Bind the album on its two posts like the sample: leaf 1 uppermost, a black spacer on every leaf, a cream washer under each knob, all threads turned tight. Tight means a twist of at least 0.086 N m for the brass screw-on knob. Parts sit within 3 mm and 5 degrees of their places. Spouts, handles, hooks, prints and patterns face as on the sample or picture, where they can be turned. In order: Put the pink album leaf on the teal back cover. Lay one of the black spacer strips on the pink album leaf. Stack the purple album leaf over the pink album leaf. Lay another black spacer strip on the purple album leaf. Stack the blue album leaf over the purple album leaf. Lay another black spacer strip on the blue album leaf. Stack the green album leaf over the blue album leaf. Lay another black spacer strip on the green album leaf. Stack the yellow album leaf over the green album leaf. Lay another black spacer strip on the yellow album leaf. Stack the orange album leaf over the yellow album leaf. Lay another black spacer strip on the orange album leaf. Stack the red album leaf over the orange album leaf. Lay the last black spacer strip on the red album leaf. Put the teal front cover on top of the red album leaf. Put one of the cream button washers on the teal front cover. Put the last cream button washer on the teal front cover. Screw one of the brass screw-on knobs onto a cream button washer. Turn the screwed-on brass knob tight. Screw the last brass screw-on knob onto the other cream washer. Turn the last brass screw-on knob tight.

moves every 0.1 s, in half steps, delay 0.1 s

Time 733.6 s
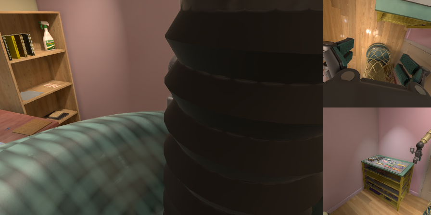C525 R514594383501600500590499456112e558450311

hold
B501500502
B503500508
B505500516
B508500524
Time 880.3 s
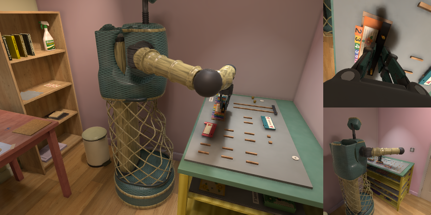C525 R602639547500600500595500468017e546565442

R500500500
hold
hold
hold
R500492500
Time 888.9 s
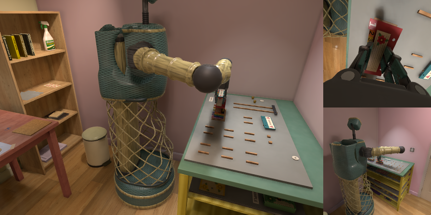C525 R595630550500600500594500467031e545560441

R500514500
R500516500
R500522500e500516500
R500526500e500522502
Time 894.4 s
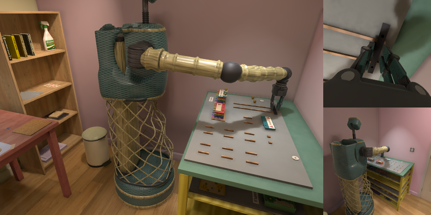C525 R696648563500600500594500465025e590572508

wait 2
R500500500
hold
R500500500500500500483
hold
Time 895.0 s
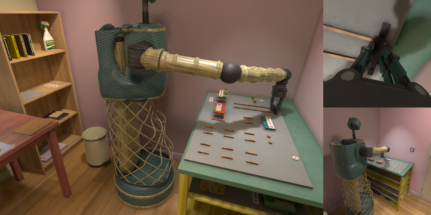C525 R696650562500600500594500465025e590573508

hold
hold
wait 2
R500486502
R500468502e498492493
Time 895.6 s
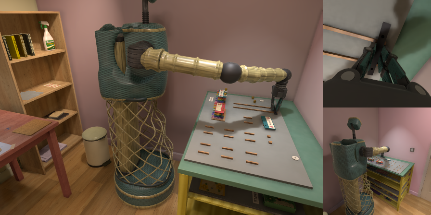C525 R696650562500600500594500465017e590573508

R498440500
R492424498
R480418497
R464430495e488466456
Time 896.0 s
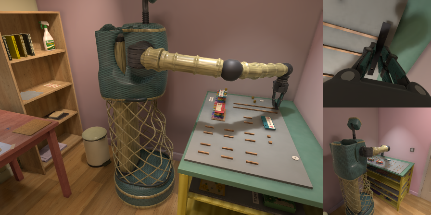C525 R696639562500600500594500465017e590567505

R445448490e475476434
R425468488e470482422
R407484485
R397496483501498502500e456496411
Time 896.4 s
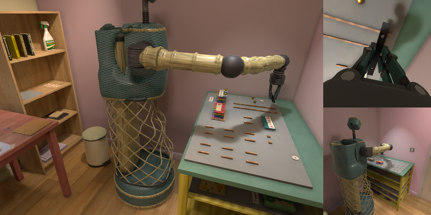C525 R685627561501600499594499465017e585560492

R391502481e452500412
R389504483e452502420
R391500483e452498426
R390502485e453500433
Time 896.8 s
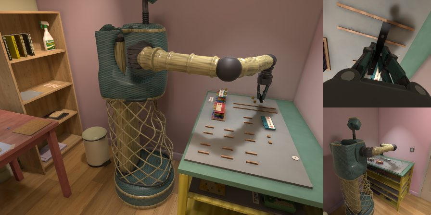C525 R662626557501600500594499466017e575559473

R390502485e450500436
R391502483e449502438
R391502481e448502442
R391502483500498502500e448502444
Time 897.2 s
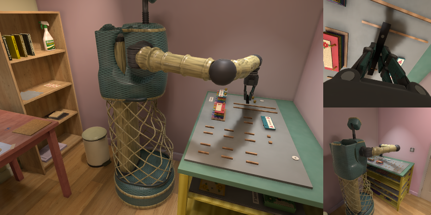C525 R639626553501600500594499466017e564559458

R391502483e448500446
R393504484e448500450
R401510486e451502455
R413516487e457506465
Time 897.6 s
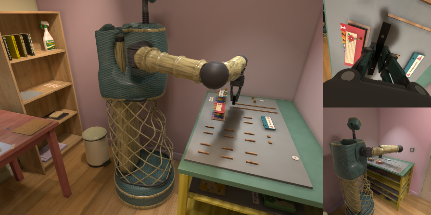C525 R615626550501600500594499467017e552558447

R442522492e471510476
R472524497e486512488
R490518500
hold
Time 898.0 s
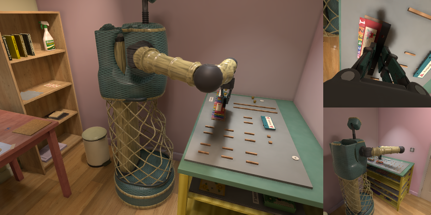C525 R602630547501600500594499467017e546560441

hold
hold
hold
hold
